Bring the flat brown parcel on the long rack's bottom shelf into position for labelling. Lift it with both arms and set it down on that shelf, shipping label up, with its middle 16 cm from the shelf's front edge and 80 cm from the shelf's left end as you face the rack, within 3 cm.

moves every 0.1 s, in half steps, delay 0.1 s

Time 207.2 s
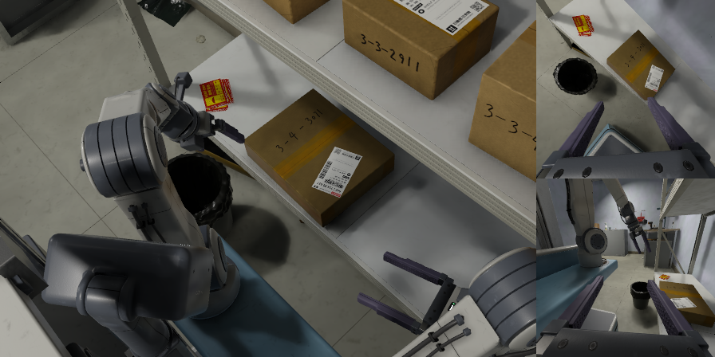C557 R509745356416507554554511583080e547669314 L439751435525591533597475496080e435648358

hold
R500504500 L500504500
R500512500e500514500 L500514500e500514500
R500528500e500528500 L500528500e500528500
R500544500e500544500 L500544500e500544500
R500556500e504556501 L500556500e499552504
R500566500e509564505 L500566500e497554509
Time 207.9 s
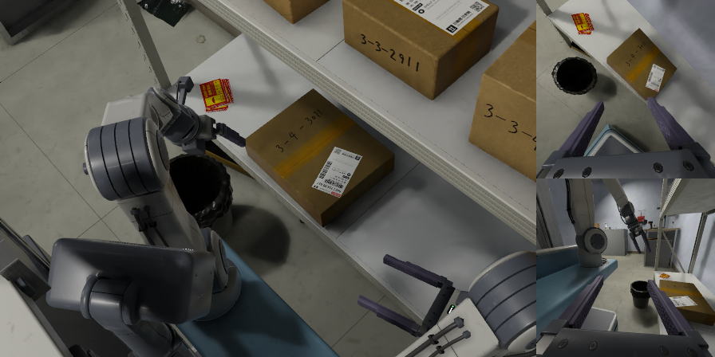C557 R509748356416507554554511583080e547672315 L439755435525591533597475496080e435651358

R500564500e507562503 L500564500e499554506
R500560500e504558501 L500558500e498554502
R500554500e500554500 L500554500e500554500
R500554500e500554500 L500554500e500554500
R500554500e500554500 L500554500e500554500
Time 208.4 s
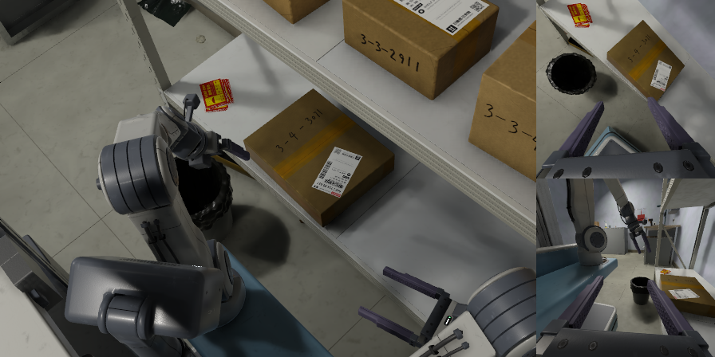C557 R509761356416507554554511583080e548685315 L439768435525591533597475496080e434662359

R500554500e500554500 L500554500e500554500
R500552500e498552498 L500552500e500554498
R500552500e498552498 L500552500e500554498
R500552500e498552498 L500552500e500554498
R500552500e498552500 L500552500e500554498
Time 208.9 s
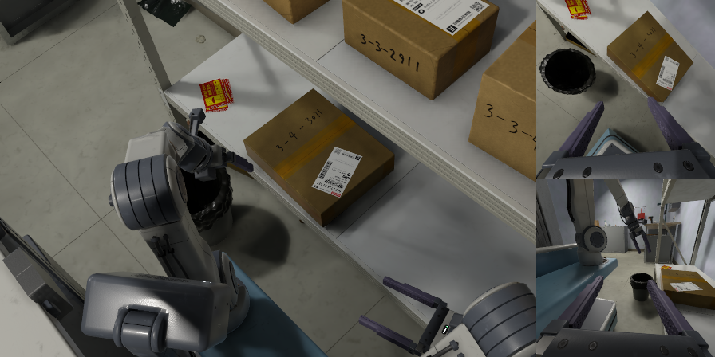C557 R509772356416507554554511583080e548696315 L439779435525591533597475496080e434673359

R500550500e496550499 L500550500e501554496
R500540500e489544496 L500540500e502554489
R500528500e489530496 L500526500e502540489
hold
hold
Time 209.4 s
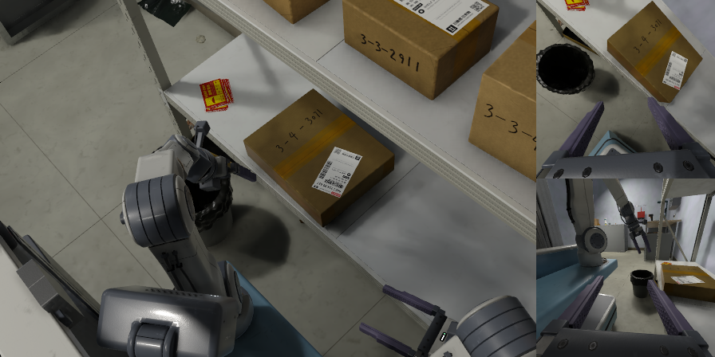C557 R509782356416507554554511583080e547706315 L439789435525591533597475496080e435684358

hold
hold
R497502509503496493500 L501504506500504500500
R497504519505494485500 L505504515498508500500
R495510540507488472500 L510506531498514500500
R492514558510484464500 L516508544496520499500
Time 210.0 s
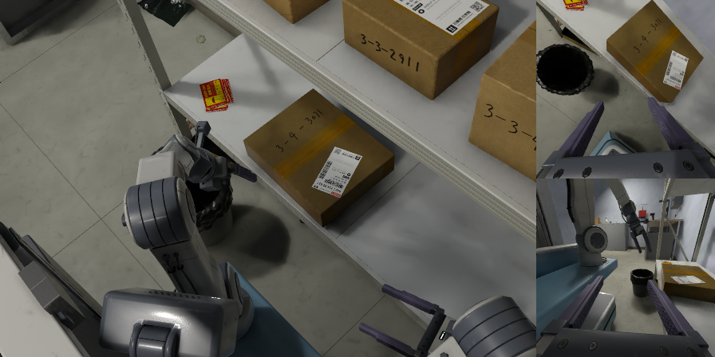C557 R509782357415509552553509584080e546706315 L440789436525591532597475494080e434685359

R491516573513482459500 L520510553496522499500
R490518579513482457500 L521510559496524499500
R490518583515482457500 L521510561498524498500
R492518583513482457500 L521510561498524498500
R493518585515482457500 L521512561498524498500
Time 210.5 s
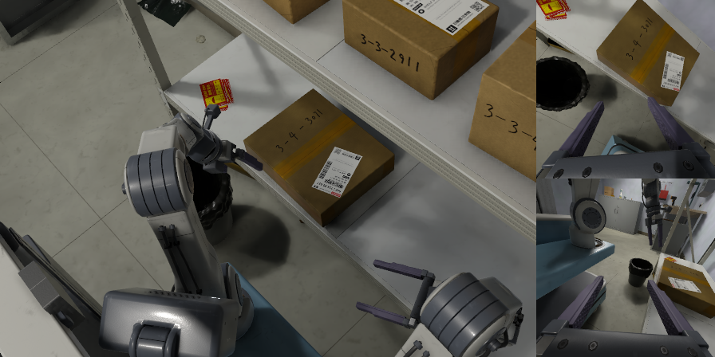C557 R507786371415529543541488590080e535702322 L443791446530592525595475480080e432686374

R493518585512482455500 L519512562496524499500
R493520585514482455500 L519512562496524501500
R495520584512482455500 L521512561496524501500
R495520584515480457500 L521514561498522498500
R495520584515480457500 L519514562498522498500
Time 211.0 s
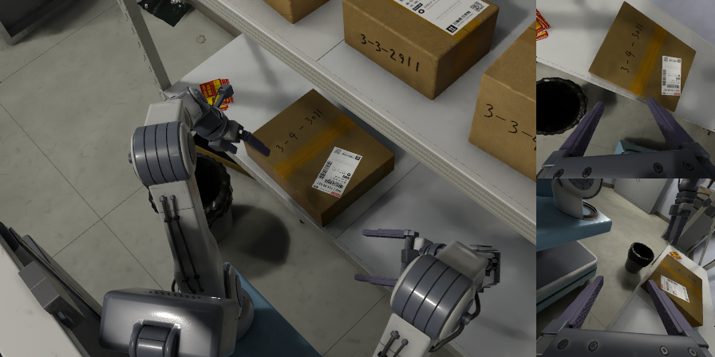C557 R505790388422552535522469593080e526700329 L447793459534592517590474465080e431691389

R495522584515480457500 L519514562498524498500
R497522584512482455500 L521514559496524499500
R497522586512482455500 L521516559496524499500
R497522586514482455500 L519518560496524499500
R497522586515482457500 L519518560498524498500
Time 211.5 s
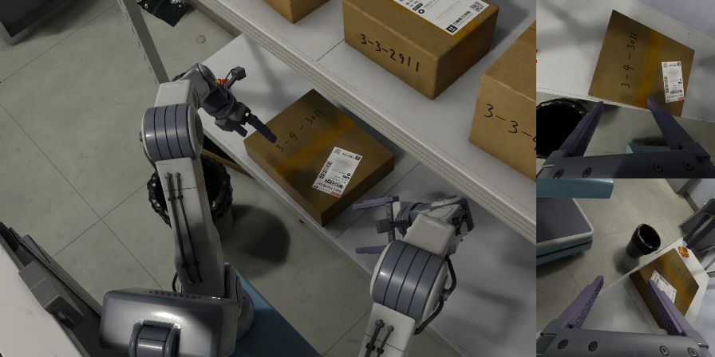C557 R505794406437571531497458591080e519702336 L452796472537593508582472451080e432698404

R499524586515482457500 L519520560498524500500
R499524586515482457500 L519520560498524500500
R499524586514480455500 L519520560496522499500
R499524586514480455500 L519522560496522499500
R499526586514482455500 L519524560496524499500
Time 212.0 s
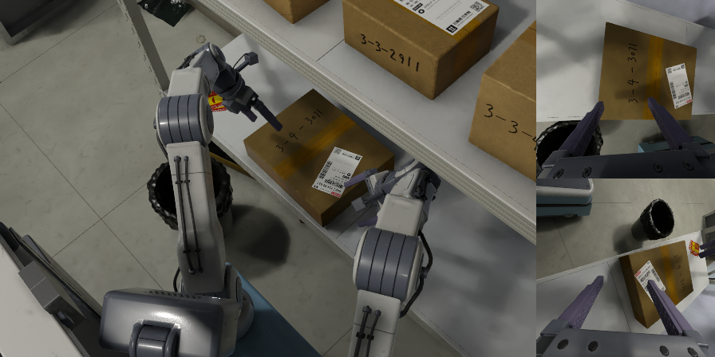C557 R504799423457585531471454584080e513706344 L455800484538593500573470438080e433709418

R499528586515482457500 L518526558498524498500
R499528586515482457500 L516526556498524498500
R500528579513482457500 L515524552498522498500
R500524569513482459500 L514524546498522500500
R501518553510486468500 L512520534498518500500
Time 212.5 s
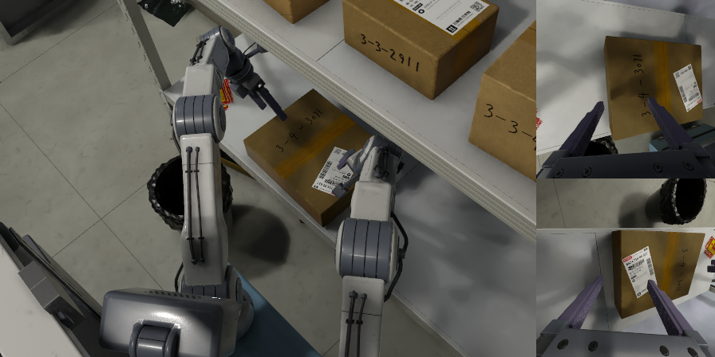C557 R504805441480592535446460574080e506714353 L459805496538592490561467428080e435727431

R500512536508490476500 L508514523498512500500
R500506520
R499504508503498493500
hold
hold
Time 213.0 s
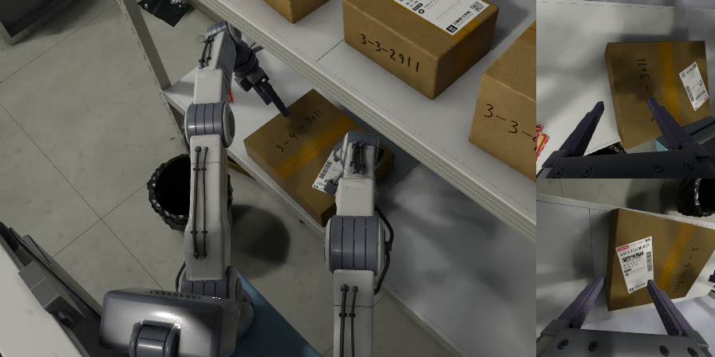C557 R504808448493592539435466568080e503718357 L461808501537592486555466423080e436738437

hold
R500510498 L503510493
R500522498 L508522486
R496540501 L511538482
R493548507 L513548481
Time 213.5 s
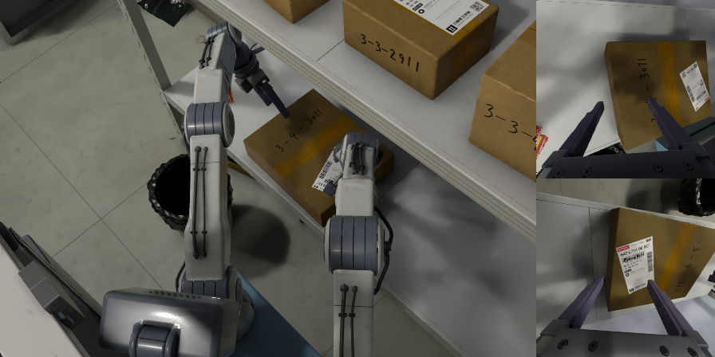C557 R504809448493592539435466568080e503718357 L461809500537592486555466423080e436737437

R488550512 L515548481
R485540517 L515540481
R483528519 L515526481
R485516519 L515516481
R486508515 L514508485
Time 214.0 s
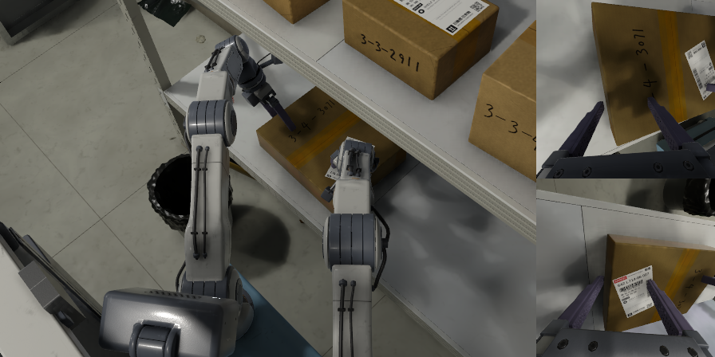C557 R502818451493592539435466568080e502724361 L464818496537592486555466423080e438735436

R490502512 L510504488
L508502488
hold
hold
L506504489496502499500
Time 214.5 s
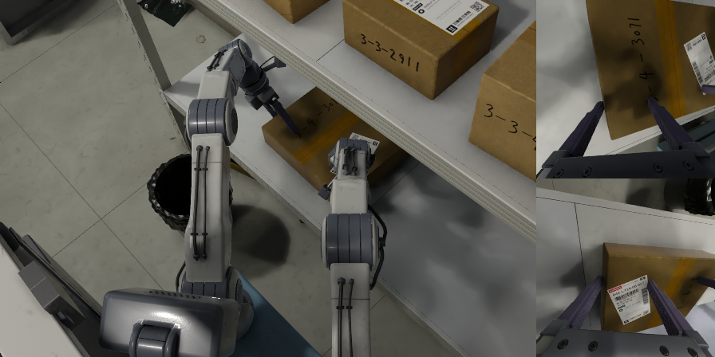C557 R501819452494592538435467568080e501726363 L465819495536592488555468423080e438733435

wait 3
R500498498 L500500498
R506494491 L493496507
R521486490 L496490521499500496500
R536482498 L502482534503500493500
R547482514 L522482543506500491500
R552488531 L539488546510500488500
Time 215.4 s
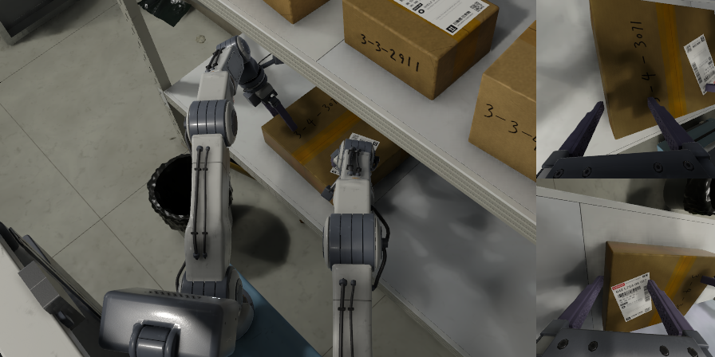C557 R503817451493592539435466568080e502724361 L465817497538592487554467423080e438736436

R550500540 L548498542512500486500
R542508543 L549506534510500486500
R527514538 L540512519508500490500
R514514530 L532514507
R500512522 L521512494504500497500
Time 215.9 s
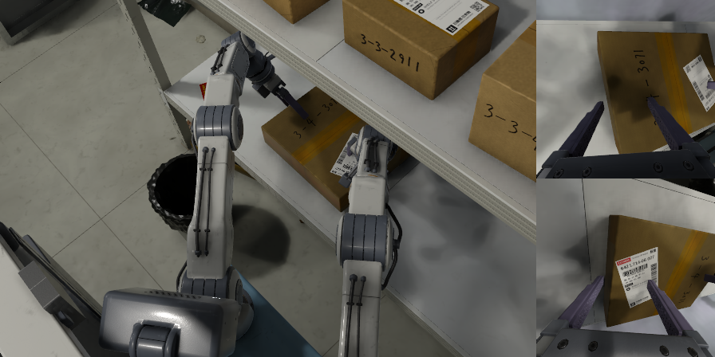C557 R513817458493592539435466568080e507732365 L473817505545589493551467421080e439743438

R491508518 L516508489
R488506514 L512504488
R490502512 L510502490
L508502490
hold
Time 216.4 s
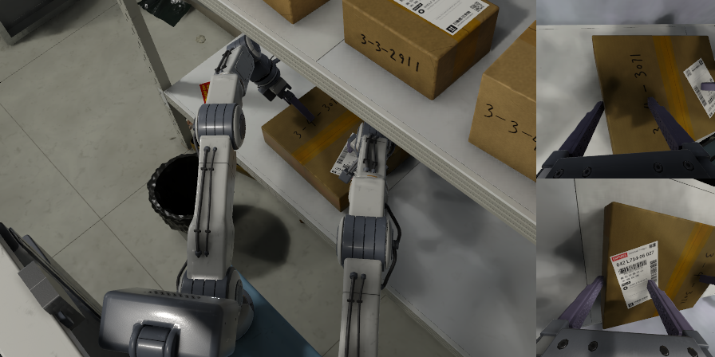C557 R512819461494592538435467568080e507738368 L476818504546589495551469420080e441740437

hold
hold
R491494508 L508496490
R493484507 L508486490
R495464505 L510466488
R496442503 L512444486
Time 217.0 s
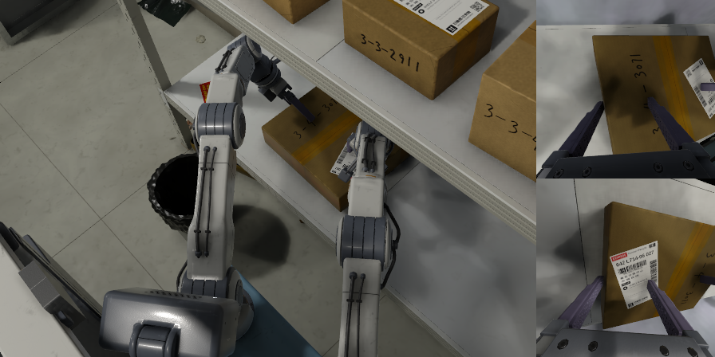C557 R512819461494593537435468569080e507738368 L476818504546589496552469420080e441739437

R503426493 L518432478
R509424484 L525430469
R514436477 L530442462
R514456477 L529460460
R510474486 L523478469
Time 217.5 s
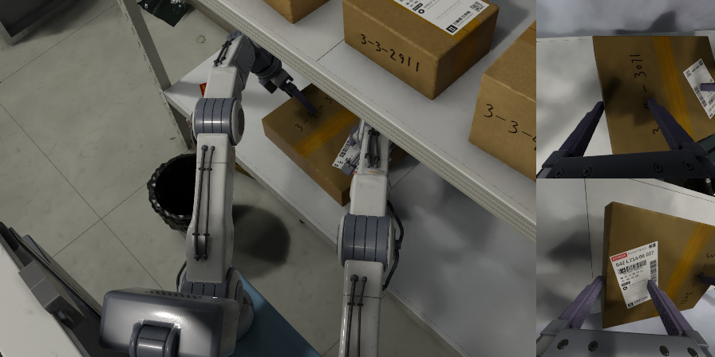C557 R514807458494592538435468569080e508730364 L479806501546589496552470420080e442730433

L517490479
hold
hold
hold
R499492496 L515498481
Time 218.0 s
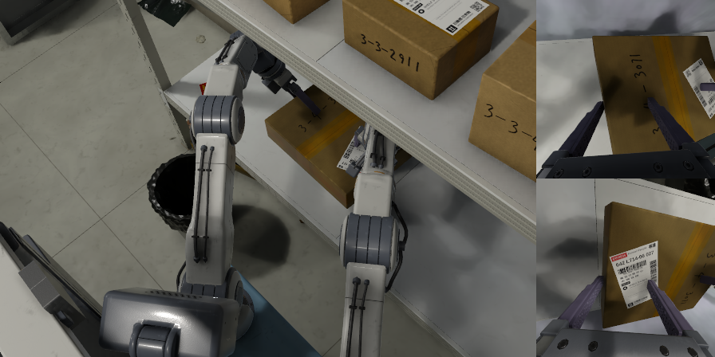C557 R517805456494593537435468569080e509726362 L481804498545589496552470420080e443726431

R509492482 L525498467
R527490459 L542496442
R544490437504498501500 L557496421
R559490420 L570496400
R567492409502496502500 L576498389495500497500
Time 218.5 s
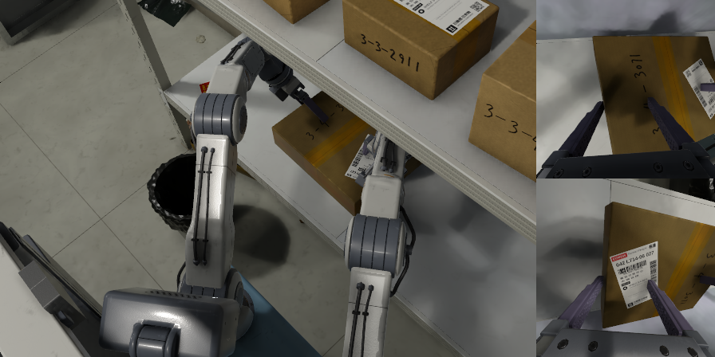C557 R522804447494592538435468569080e511720358 L486804490546589496552470420080e445721427

R570494404502496502500 L579498384
R570496402502496502500 L580500382496498499500
R572498402504496501500 L581502382
R572502402504496501500 L580504380498498498500
R572506404504496501500 L578508380
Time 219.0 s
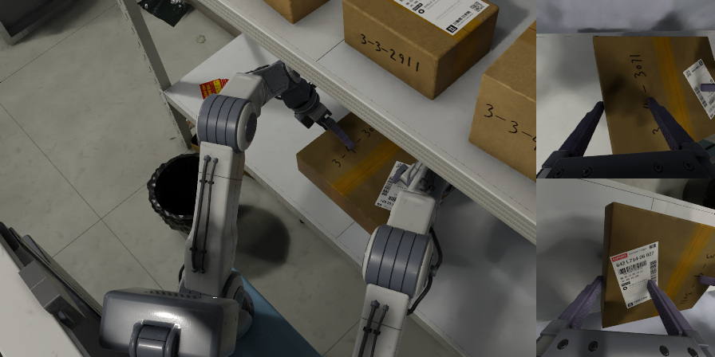C557 R538805427493592537433468567080e518709346 L501804469545589497554470421080e452708414

R569510406502496502500 L577514383495498497500
R564516413502496502500 L572520392
R553520423 L564524403495500497500
R539520444 L550524426
R522518466502498502500 L535520447
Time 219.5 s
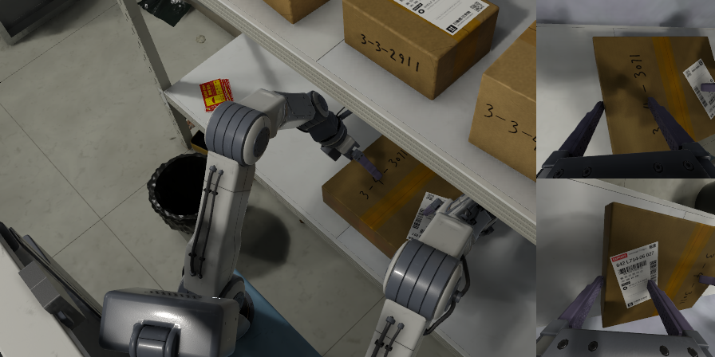C557 R552808408492592537432468566080e525704336 L514808449546589498556470423080e458702403

R510510486 L521512468
R499504496
hold
hold
hold
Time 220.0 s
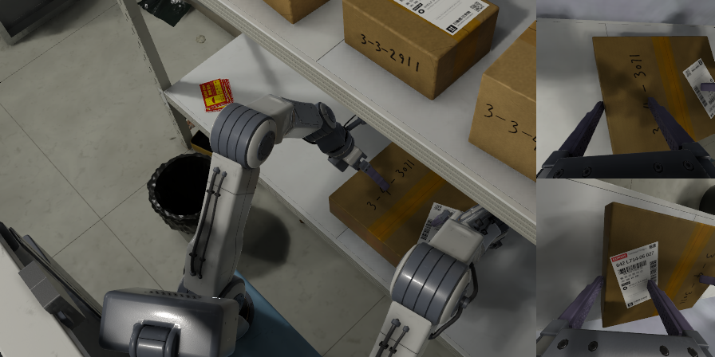C557 R555811404492593537432468566080e527704335 L517810445546589498556470423080e460702402

R493510507 L506512491
R493526507 L508528490
R493538507 L506538491
R493538507 L506540491
R493530507 L506532491
R493520505 L506524491
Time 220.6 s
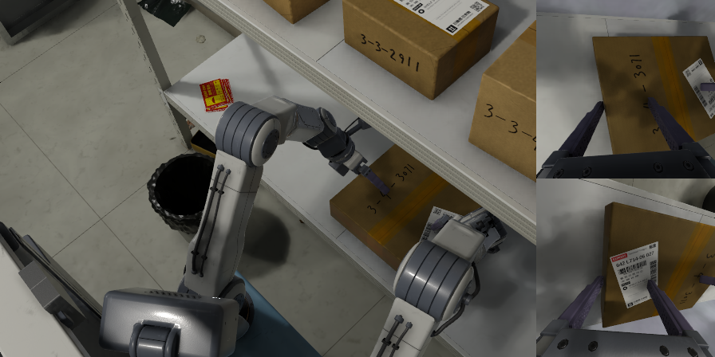C557 R555816404492593537432468566080e529707337 L517816445546589498556470423080e462704404

R493510505
hold
L506504489
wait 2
R498502498 L499502496
R505498491 L492500503
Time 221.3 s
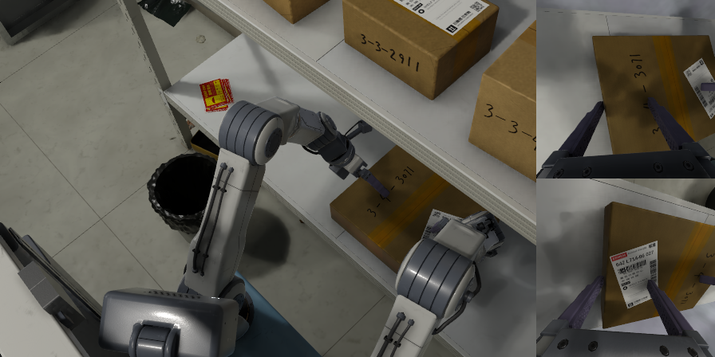C557 R555819404493593537431468566080e530708338 L517818445546589499556470423080e463705406

R513488483 L486490513
R520472476 L479474520
R514452467 L470454515
R502438455 L460438503
R485430438 L442430484
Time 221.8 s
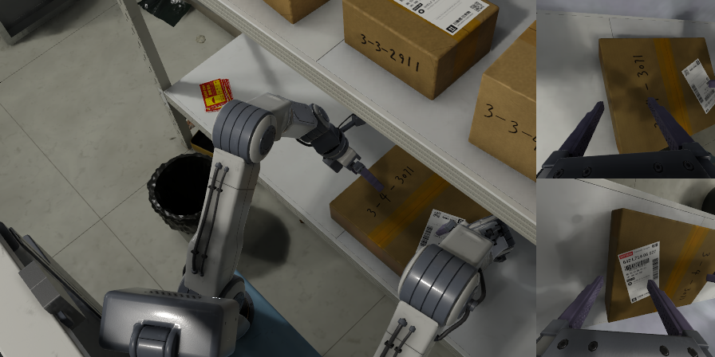C557 R557814400491592538431467565080e530706334 L513814447547588496555468423080e460704406

R469430418 L427428468
R456438404 L414436450
R449448395 L408448439
R440460393 L406460429
R438468393 L408468427
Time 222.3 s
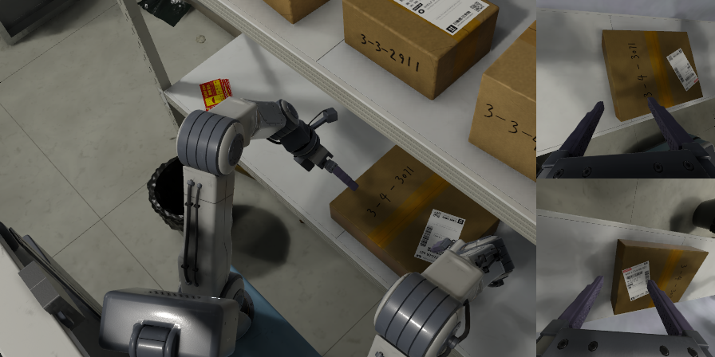C557 R550801382492592539432466565080e521694319 L498801439547588497554468423080e449694394

R440476401 L414476428
R446484412 L423484434
R457490432 L442490449
R469494453 L459494465
R483498475
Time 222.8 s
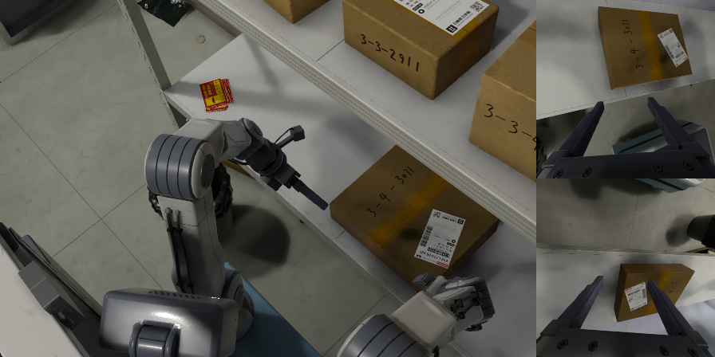C557 R539797364492592539432467565080e508687303 L482796426547588497555468423080e439688379

R492500487 L490500492
hold
hold
hold
hold
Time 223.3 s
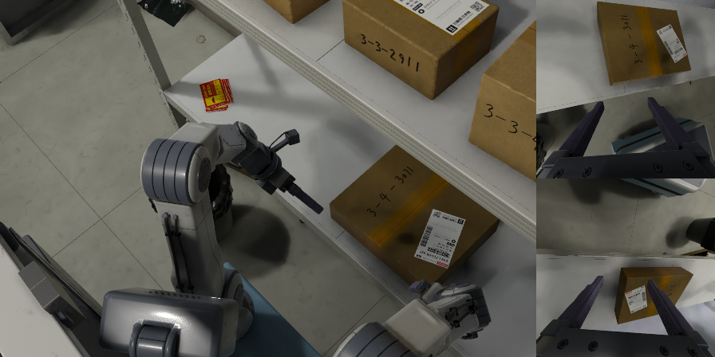C557 R538796361491592538432467565080e506686300 L480796424547588496555468423080e438687377

hold
hold
hold
hold
hold
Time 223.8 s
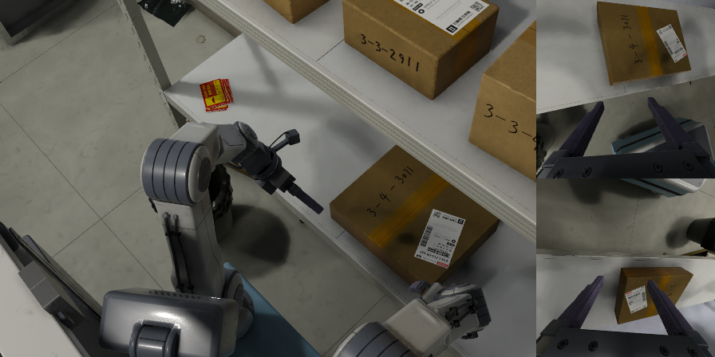C557 R538796361491592538432467565080e506686301 L480796424547588496554468423080e438687377

done
